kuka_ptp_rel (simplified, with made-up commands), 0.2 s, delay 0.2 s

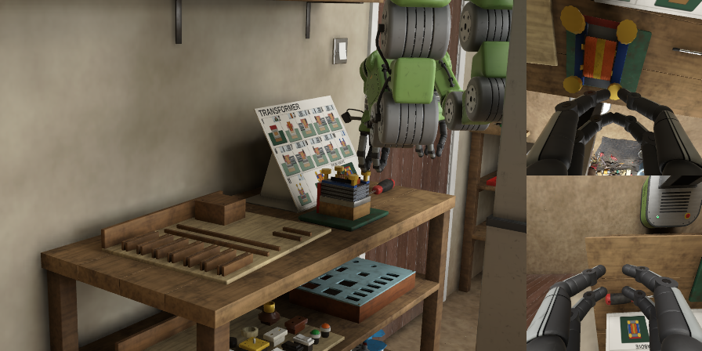R joints 51 -22 83 53 63 -151 -78, 331 -504 135, 0 0 -100, 0 100 0, 22, tips 18 -19 147, 18 19 147, -18 19 147, -18 -19 146. L joints -55 5 60 51 65 -154 -141, 349 -191 139, 0 0 -100, 14 -99 0, 9, tips 20 11 145, 18 -13 146, -18 -5 142, -18 4 142. Torso joints 765. Base. Camera -513 1476 536, 57 -79 -22, -81 -59 2

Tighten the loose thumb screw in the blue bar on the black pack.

R: PTP_REL {A1 0.01, A2 0.06, A3 -0.04, A4 -0.03, A5 -0.01, A6 0.01, A7 -0.02}
R: GRIP(22.6)
L: PTP_REL {A1 -0.11, A2 -0.11, A3 0.01, A4 0.15, A5 -0.32, A6 -0.03, A7 0.09}
L: GRIP(0.0)
